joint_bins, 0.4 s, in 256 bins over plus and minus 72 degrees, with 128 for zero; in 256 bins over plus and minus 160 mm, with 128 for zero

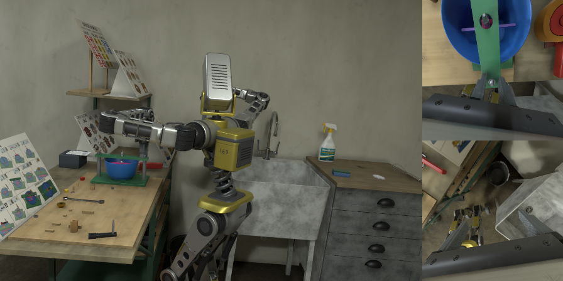R joints 3 115 22 116 -56 99 -147, 308 -349 298, 0 0 -100, 0 -100 0, 110. L joints 97 35 -89 112 -83 92 96, 384 100 153, 0 0 -100, 31 -95 0, 26. Torso joints 413. Base. Camera -757 1244 580, 54 -82 -20, -82 -56 9

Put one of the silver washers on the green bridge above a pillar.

128 128 128 128 128 128 128 255 134 130 129 127 134 131 125 60 129 128 128 128
